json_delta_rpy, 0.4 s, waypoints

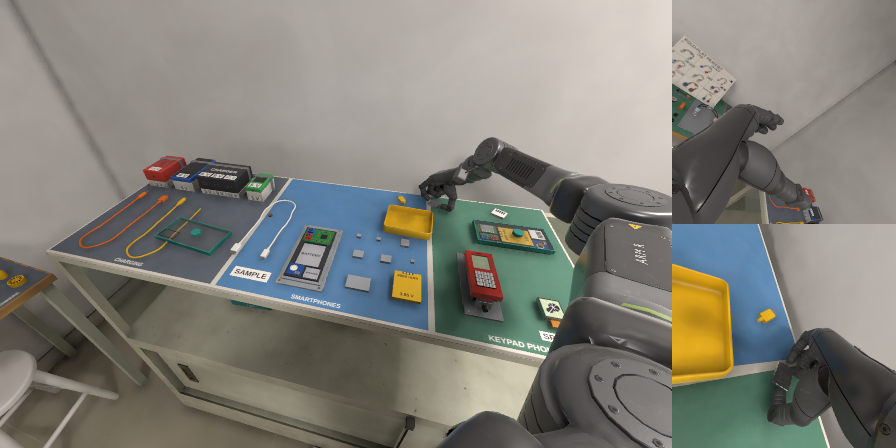R 487 -649 -3, 2 0 -100, 99 11 2, 24, tips 16 20 106, 16 73 108, 7 44 74, -10 40 66, -22 39 59. L 411 404 377, 80 -59 -1, -59 -80 -5, 96, tips 15 12 123, 21 -106 124, 4 -106 125, -13 -107 122, -28 -104 102. Base. Head -32 39. Camera 65 -46 469, 66 -41 -63, -52 -85 0

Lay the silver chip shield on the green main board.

{"right": {"position": {"x": 0.0, "y": -0.2, "z": 0.0}, "grip": 0.15, "thumb": {"thumb_x": 0.6, "thumb_y": 6.1, "thumb_z": 0.1}, "index": {"index_x": 0.7, "index_y": -8.5, "index_z": 0.0}, "middle": {"middle_x": 0.0, "middle_y": 0.1, "middle_z": -0.5}, "ring": {"ring_x": -0.1, "ring_y": 0.1, "ring_z": -0.4}, "little": {"little_x": 0.2, "little_y": 0.0, "little_z": 0.1}}, "left": {"position": {"x": 0.1, "y": 0.0, "z": 0.0}, "rotation": {"roll": 0.0, "pitch": -0.1, "yaw": 0.0}}, "base": {"forward": 0.1, "left": -0.1, "turn_left": 0.0}, "head": {"pan": 0.1, "tilt": 0.0}}
